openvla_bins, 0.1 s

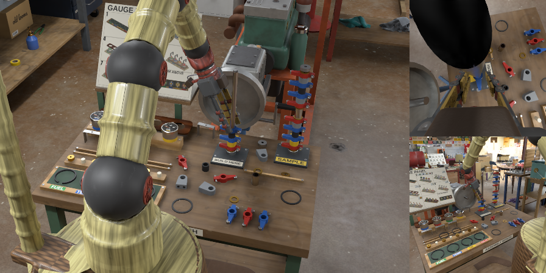R 82 -44 1594, 40 83 39, -39 54 -75, 41. Camera 1806, 2 -81 -59

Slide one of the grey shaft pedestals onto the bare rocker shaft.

121 123 126 128 128 128 124
